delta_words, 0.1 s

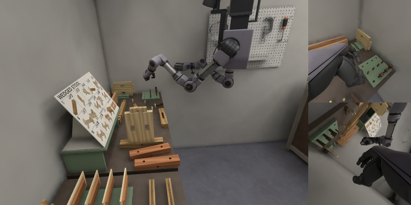R 199 345 1620, -88 -6 47, -48 4 -88, 36, tips 15 21 124, 23 73 126, 5 73 125, -13 73 122, -33 73 109. L -53 378 1374, 26 81 53, 96 -13 -26, 11, tips 16 -28 108, 22 -65 109, 5 -43 75, -11 -40 66, -27 -38 60. Base. Camera 1416, -2 40 91, 100 5 0

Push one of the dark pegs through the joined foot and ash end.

R right 0 close 1t500500500i500500500m500500500r500500500l500500500 L left 13 down 47 away 26 tipaway 4 tipright 1 open 1t500500501i500500500m500501499r500500500l500500500 B500500500
